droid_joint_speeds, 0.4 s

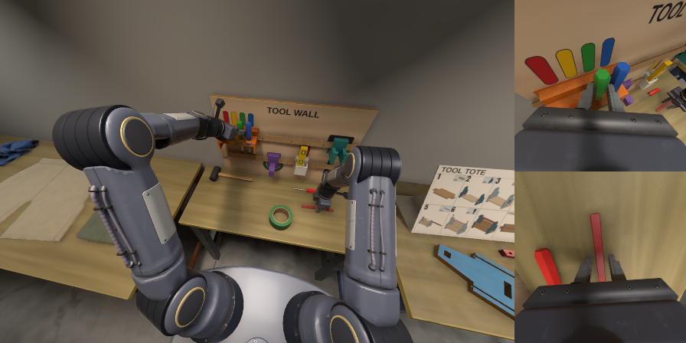R joints -12 62 -27 86 6 34 84, 527 -216 773, -1 0 -100, -100 0 1, 31. L joints -14 28 -26 91 62 29 -90, 646 196 1101, 71 -41 -57, -50 -87 0, 25. Torso joints 537. Base. Camera 51 14 1548, 64 11 -76, 17 -99 0

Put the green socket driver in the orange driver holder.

[0.00, -0.01, 0.00, 0.01, 0.00, -0.01, -0.01, 1.00, 0.00, 0.00, 0.00, 0.00, -0.01, 0.00, 0.01, 0.63, 0.000, 0.000, 0.000, 0.000]
